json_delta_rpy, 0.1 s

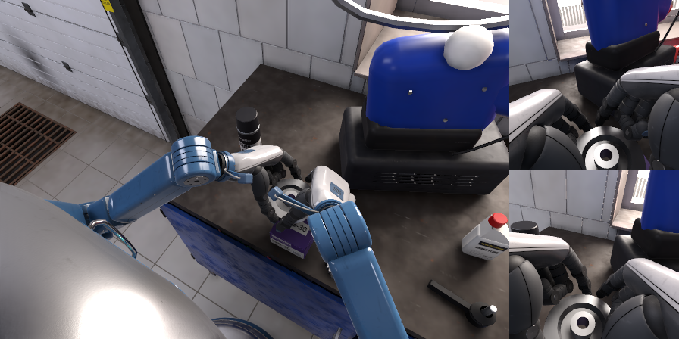R 514 -54 989, 1 46 -89, 100 0 1, 93, tips 21 -11 176, 22 144 177, 9 62 106, -14 57 94, -30 55 85. L 517 -20 989, 1 -47 -88, -100 0 -1, 77, tips 22 2 177, 21 -129 178, 9 -64 89, -14 -61 80, -31 -59 73. Camera 156 -217 1673, 46 36 -81, 52 -85 -9

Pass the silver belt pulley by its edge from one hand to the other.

{"right": {"position": {"x": 0.1, "y": 0.4, "z": -0.2}, "rotation": {"roll": 0.1, "pitch": -0.4, "yaw": 0.5}, "grip": 0.61, "thumb": {"thumb_x": 0.0, "thumb_y": 4.0, "thumb_z": 0.0}, "index": {"index_x": 0.0, "index_y": -3.0, "index_z": 0.0}}, "left": {"grip": 0.45}}
